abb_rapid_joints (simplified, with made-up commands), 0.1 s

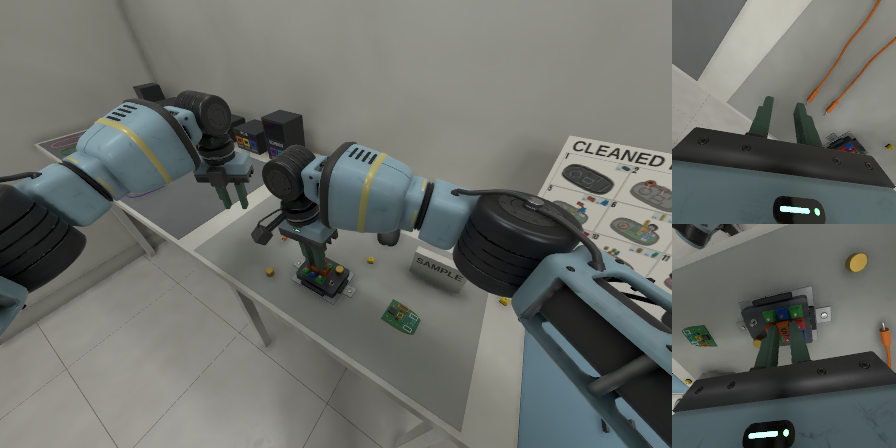R joints 116 -4 -87 62 86 -100 -80, 534 43 48, -9 -13 -99, 55 82 -16, 16. L joints 117 23 -75 53 78 -98 28, 675 242 97, 1 0 -100, 0 -100 0, 30. Torso joints 352. Base. Head 0 43. Camera 216 0 456, 73 0 -68, 0 -100 0
T_ROB_R: MoveAbsJ [115.8,-4.1,-86.9,62.3,85.6,-99.9,-79.7], v10, fine, tool0;
T_ROB_R: g_MoveTo 16.0;
T_ROB_L: MoveAbsJ [116.8,23.4,-74.8,52.7,78.3,-98.2,27.7], v10, fine, tool0;
T_ROB_L: g_MoveTo 30.0;
Set_torso [351.8];
Set_base [0.0,0.0,0.0];
Set_head [-0.1,43.0];

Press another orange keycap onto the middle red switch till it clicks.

T_ROB_R: MoveAbsJ [115.5,-3.9,-87.0,62.5,85.4,-99.6,-79.7], v20, fine, tool0;
T_ROB_R: g_MoveTo 14.0;
Set_base [0.2,0.1,0.0];
Set_head [0.0,43.0];
